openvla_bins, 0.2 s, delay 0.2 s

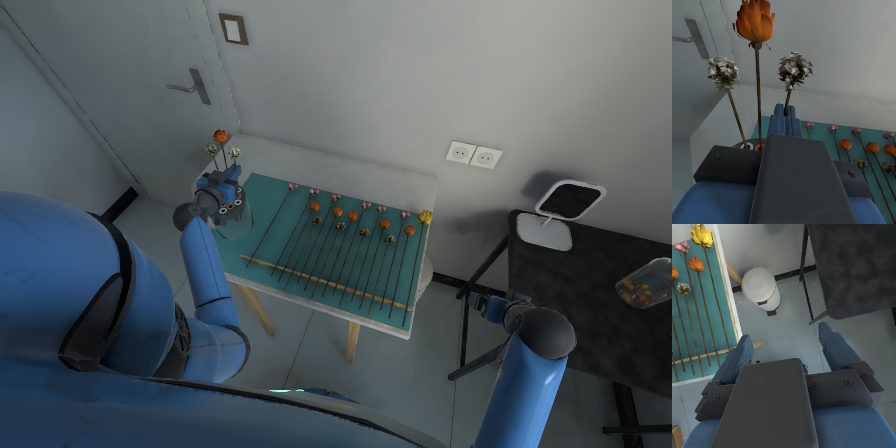R 364 188 672, 20 10 97, 93 30 -22, 94. L -294 -157 865, 23 -64 73, 96 28 -6, 4. Base. Head 22 54. Camera 833, 0 -59 -81

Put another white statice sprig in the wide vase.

128 128 128 128 128 128 255 128 129 128 128 128 128 0 128 128 128 128 128
